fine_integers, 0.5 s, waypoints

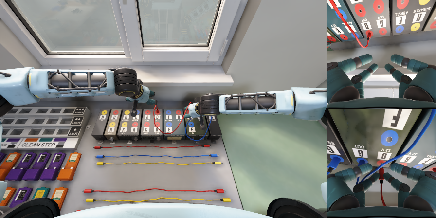R 514 -149 94, 49 8 -87, -18 98 -1, 32, tips 19 -24 109, 19 24 109, -19 12 131, -19 -12 131. L 516 87 196, 49 -10 -87, 17 99 -1, 32, tips 19 24 109, 19 -24 109, -19 -16 131, -19 16 131. Base. Head 0 53. Camera 128 0 636, 60 0 -80, 0 -100 0
51372,-14899,9447,-2394,26095,431,3190,1857,-2403,10909,1857,2407,10914,-1857,1174,13119,-1857,-1185,13117,51583,8711,19639,2218,26156,-775,3175,1857,2390,10918,1857,-2405,10899,-1857,-1582,13109,-1857,1563,13101,0,0,0,5,9250

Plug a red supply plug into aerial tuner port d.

51184,-14921,8094,-2390,26018,423,3172,1857,-2424,10934,1857,2383,10927,-1957,-124,12599,-1957,112,12599,51605,8700,19628,2218,26154,-772,3202,1857,2404,10925,1857,-2428,10910,-1857,-1579,13130,-1857,1586,13123,5,0,1,9,9249
